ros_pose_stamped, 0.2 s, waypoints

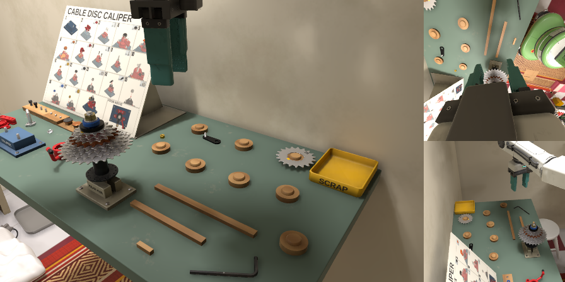R 642 55 256, 0 0 -100, -85 -53 0, 50. Base. Camera 363 -317 395, 60 63 -48, 71 -70 -2
pose: {position: {x: 0.6419, y: 0.0548, z: 0.2561}, orientation: {x: 0.874, y: -0.486, z: -0.001, w: 0.001}}
gripper: {position: 0.0495}
base: {forward: 0.0000, left: 0.0000, turn_left: 0.000}

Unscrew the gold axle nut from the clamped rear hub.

pose: {position: {x: 0.6230, y: 0.1090, z: 0.2641}, orientation: {x: 0.806, y: -0.592, z: -0.001, w: 0.001}}
base: {forward: 0.0001, left: 0.0000, turn_left: 0.000}
